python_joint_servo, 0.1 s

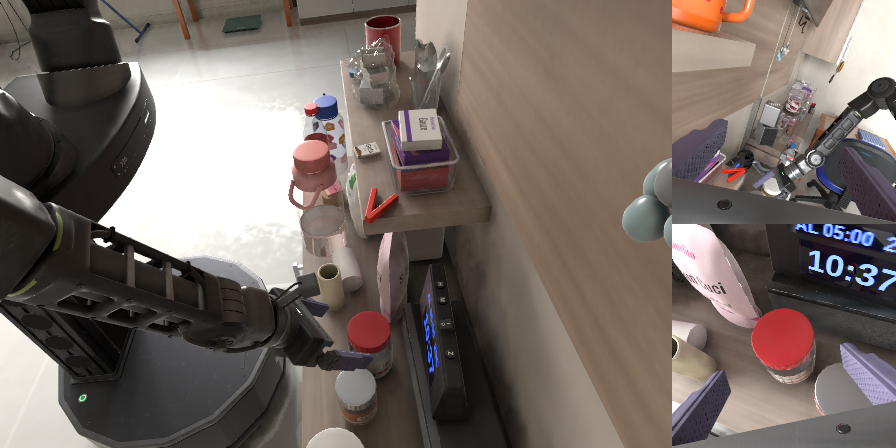R joints 54 55 16 112 -57 -12 154, 495 -291 146, 51 32 -80, 53 -85 0, 110. L joints -83 -51 -86 121 15 53 91, 444 135 619, 22 -97 -12, -97 -23 10, 110. Torso joints 529. Camera 530 -673 766, -3 72 -70, 99 -5 -10
right.servo_j([0.945, 0.956, 0.285, 1.957, -1.003, -0.201, 2.690])
right.gripper.move(0.110)
left.servo_j([-1.451, -0.887, -1.500, 2.105, 0.259, 0.921, 1.586])
left.gripper.move(0.110)
torso.move(0.529)

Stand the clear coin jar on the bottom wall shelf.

right.servo_j([0.943, 0.975, 0.287, 1.941, -0.987, -0.198, 2.672])
right.gripper.move(0.104)
